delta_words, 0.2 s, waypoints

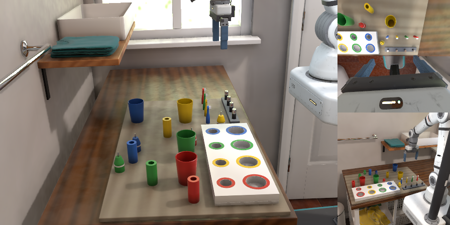R 156 282 1227, 0 100 0, -10 0 100, 110. Base. Camera 570, -2 40 92, 100 4 0

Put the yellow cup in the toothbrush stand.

R right 2 up 1 near 1 tipaway 0 B509502461
